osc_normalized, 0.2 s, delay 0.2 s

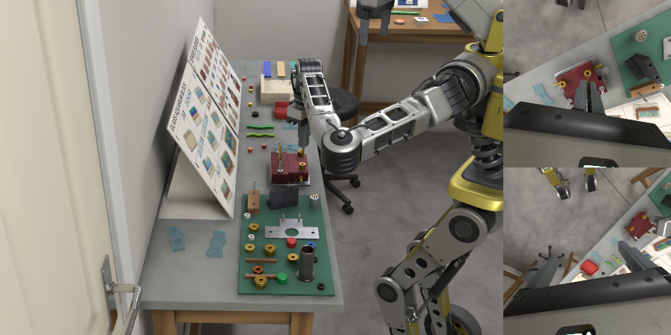R 339 36 363, 0 0 -100, 0 100 0, 110. L 374 310 125, 0 0 -100, 0 100 0, 4. Camera -366 1484 889, 53 -67 -52, -78 -62 1

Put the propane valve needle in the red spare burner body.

[0.000, 0.000, 0.000, 0.000, 0.000, 0.000, -1.00, 0.001, -0.003, -0.051, 0.000, 0.000, 0.000, 1.00]
